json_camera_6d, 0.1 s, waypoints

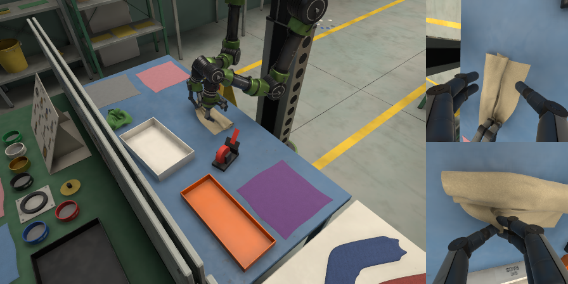R -86 -194 1442, 8 86 51, 77 28 -58, 0, tips 0 -4 141, 12 6 144, -12 6 144. L 25 -138 1311, 31 45 84, -66 73 -15, 63, tips 0 40 145, 12 -39 147, -12 -39 147. Base. Camera 944, -3 -69 -72
{"right": {"position": [-0.086, -0.194, 1.442], "rotation": [0.637, -0.433, 0.637, 0.767, 0.275, -0.580], "gripper": 0.000, "thumb": [0.000, -0.004, 0.141], "index": [0.012, 0.006, 0.144], "middle": [-0.012, 0.006, 0.144]}, "left": {"position": [0.025, -0.138, 1.311], "rotation": [0.682, 0.510, -0.524, -0.664, 0.732, -0.151], "gripper": 0.063, "thumb": [0.000, 0.040, 0.145], "index": [0.012, -0.039, 0.147], "middle": [-0.012, -0.039, 0.147]}, "base": [0.000, 0.000, 0.000]}

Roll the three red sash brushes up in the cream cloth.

{"right": {"position": [-0.069, -0.214, 1.445], "rotation": [0.594, -0.260, 0.761, 0.796, 0.057, -0.602], "gripper": 0.000, "thumb": [0.000, 0.006, 0.136], "index": [0.012, -0.004, 0.140], "middle": [-0.012, -0.004, 0.140]}, "left": {"position": [0.026, -0.138, 1.311], "rotation": [0.682, 0.510, -0.524, -0.664, 0.732, -0.151], "gripper": 0.063, "thumb": [0.000, 0.041, 0.146], "index": [0.012, -0.039, 0.147], "middle": [-0.012, -0.039, 0.147]}, "base": [0.000, 0.000, 0.000]}
